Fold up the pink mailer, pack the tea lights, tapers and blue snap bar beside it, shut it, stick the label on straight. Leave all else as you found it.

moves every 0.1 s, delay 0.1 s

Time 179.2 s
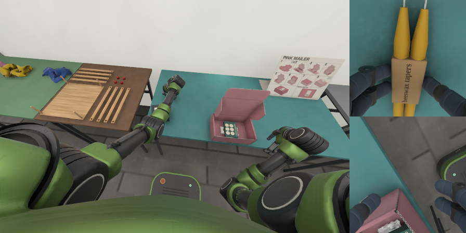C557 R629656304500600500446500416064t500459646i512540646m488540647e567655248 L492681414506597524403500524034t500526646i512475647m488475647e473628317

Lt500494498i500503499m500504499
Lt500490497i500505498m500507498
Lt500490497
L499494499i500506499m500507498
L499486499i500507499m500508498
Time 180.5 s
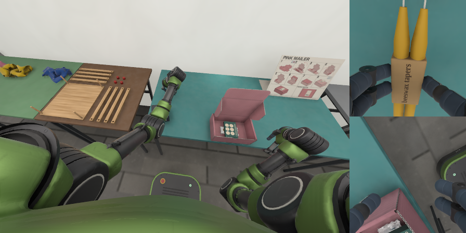C557 R629656304500600500446500416064t500459646i512540646m488540647e567655248 L492668414505597524403499524032t500524645i512475647m488475647e473627317

hold
L514484494503505495500
L529470488506511491500
L541459480508516488500
L542458475509518488500
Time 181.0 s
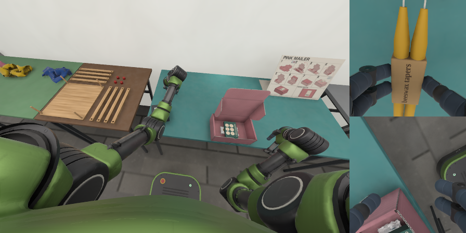C557 R629656304500600500446500416064t500459646i512540646m488540647e567655247 L498662412513595527405504531032t500524645i512475647m488475647e473629315

L541459471509519489500
L539460467509520491500
L538462463509520492500
L536464459509521494500
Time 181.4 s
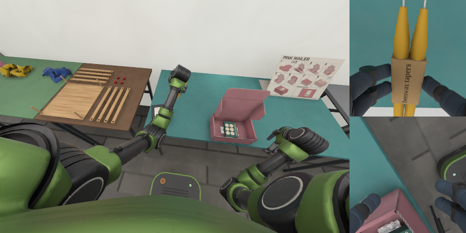C557 R629656304500600500446500416064t500459646i512540646m488540647e567655248 L513648402531590532416511553032t500524645i512475647m488475647e474634308

L534466455509521495500
L532467452508522496500
L530470449508522497500
L528473447508522498500
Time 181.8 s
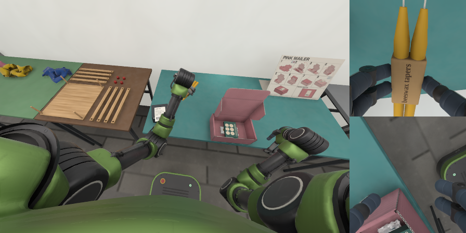C557 R629656304500600500446500416064t500459646i512540646m488540647e567655248 L525636387544584531432509573032t500524645i512475647m488475647e475639300

L527476445509522499500
L525477444509522500500
L523480443508522501500
L522483443508521502500
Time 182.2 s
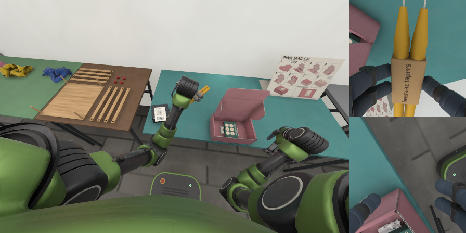C557 R629656304500600500446500416064t500459646i512540646m488540647e567655248 L535628368552581528453500588032t500524645i512475647m488475647e475644291

L521486443508521503500
L521490444508521504500
L522493445508522505500
L524498447507522506500
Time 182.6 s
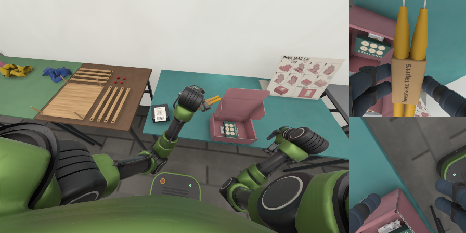C557 R629656304500600500446500416064t500459646i512540646m488540647e567655248 L542624349555581522477490597032t500524645i512475647m488475647e476647283

L529503450506521507500
L534510454505520509500
L542517461503518510500
L547524468501516511500
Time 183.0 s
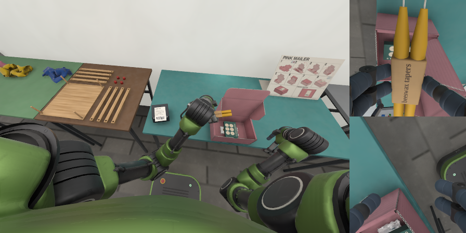C557 R629656304500600500446500416064t500459646i512540646m488540647e567655248 L553625332552584515502481598032t500524645i512475647m488475647e477648277

L551529477498511511500
L553533486497507512500
L554536495495503511500
L553538501494500511500
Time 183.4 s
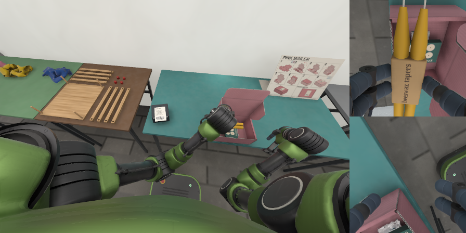C557 R629656304500600500446500416064t500459646i512540646m488540647e567655248 L570636325541591507517484597032t500524645i512475647m488475647e485646275

L551540507492497510500
L548540512492494510500
L540539519493493508500
L530537524495493506500
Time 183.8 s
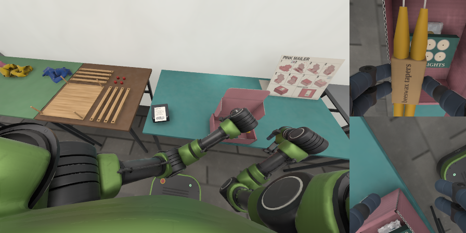C557 R629656304500600500446500416064t500459646i512540646m488540647e567655248 L588650327528596500516496599032t500524645i512475647m488475647e497638278

L517535528497495503500
L508534527
L502532520
L499530513
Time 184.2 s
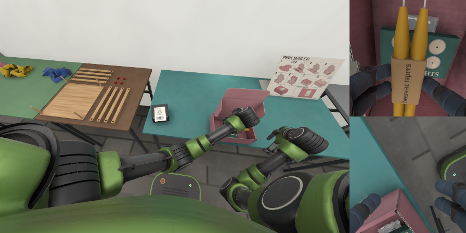C557 R628656304500600500446500416064t500459646i512540646m488540647e566655248 L594661334524597497511500599032t500524645i512475647m488475647e504631282

L499524506
L499518502500500500500
L499511500
L498506499t500495499i500506498m500506498
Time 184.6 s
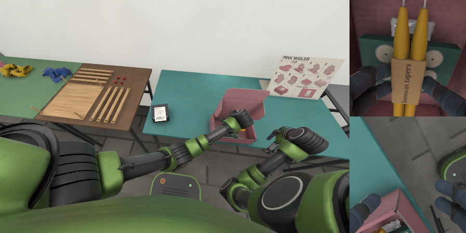C557 R629656304500600500446500416064t500459646i512540646m488540647e567655248 L594671338524597497511500599032t500524645i512475647m488475647e503631283

Lt500498500i500502500m500502500
Lt500501500i500499500m500499500
Lt500502500i500497500m500497500
Lt500503500i500496500m500496500
Lt500504500i500495500m500495500
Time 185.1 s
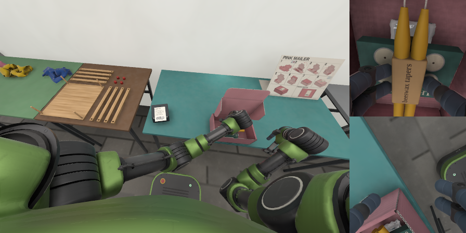C557 R629656304500600500446500416064t500459646i512540646m488540647e567655248 L594672338524597497511500599035t500526645i512474647m488474647e503632283

Lt500506500i500494500m500495500
Li500494500
Lt500504500i500495500
Li500496500
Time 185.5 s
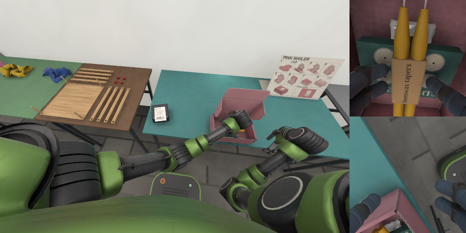C557 R629656304500600500446500416064t500459646i512540646m488540647e567655248 L594672338524597497511500599045t500531645i512469647m488469647e503632283

hold
Li500499500
Li500501500
Li500502500
hold
Li500502500
L499497499
L499486498
L499472495i500501500
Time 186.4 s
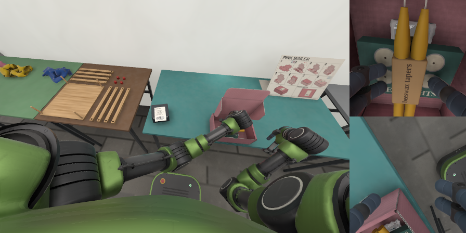C557 R629656304500600500446500416064t500459646i512540646m488540647e567655248 L594672338524597497511500599048t500533645i512467647m488468647e503632283

L498461487
L497458479500500499500t500501500i500499500m500499500
L494465473498497497500
L492475473495493494500t500502500m500498500
